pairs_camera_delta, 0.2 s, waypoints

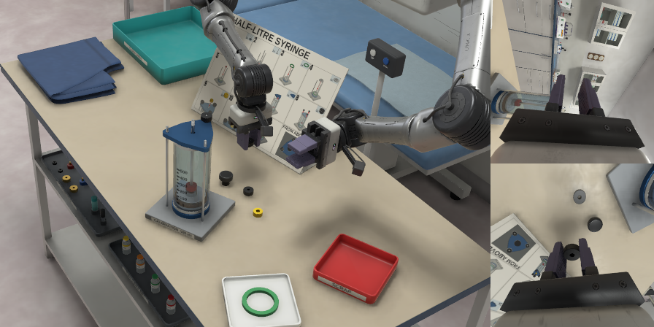R 9 -57 1875, -6 80 60, -85 27 -45, 24. L 110 -19 1609, -77 35 -54, 6 -80 -59, 26. Base. Camera 1191, 6 -80 -59

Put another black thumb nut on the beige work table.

R: position x=+2 y=+40 z=+36 rotation rx=-0.2 ry=-0.1 rz=+0.0 grip=-11 | L: position x=+0 y=+0 z=+0 | base forward=+0 left=+0 turn_left=+0.0
